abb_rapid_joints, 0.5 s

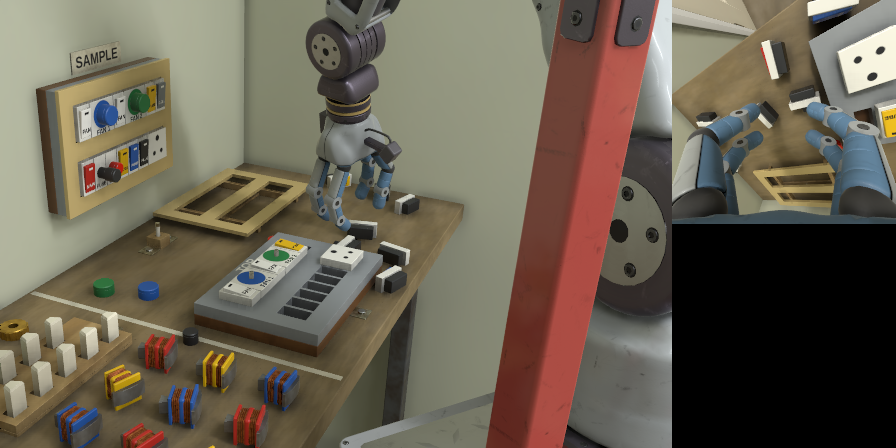R joints 0 34 113 -26 26 -83, 841 -47 851, 15 -19 -97, -25 94 -23, 51, tips 18 -34 147, 18 34 147, -18 34 147, -18 -34 146. Torso joints 381. Base. Camera -35 469 1265, 80 -45 -40, -47 -88 5
MoveAbsJ [-0.2,34.4,112.7,-25.8,26.4,-83.0], vmax, fine, tool0;
g_MoveTo 51.4;
Set_thumb [18.5,-33.9,146.7];
Set_index [18.4,33.5,146.7];
Set_middle [-18.4,34.1,146.7];
Set_ring [-18.4,-34.2,146.5];
Set_torso [380.7];
Set_base [0.0,0.0,0.0];

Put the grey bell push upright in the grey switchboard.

MoveAbsJ [5.5,38.5,104.2,-13.9,31.0,-41.3], vmax, fine, tool0;
g_MoveTo 51.7;
Set_thumb [18.5,-33.7,147.0];
Set_index [18.4,33.8,146.7];
Set_middle [-18.4,34.2,146.7];
Set_ring [-18.4,-34.4,146.4];
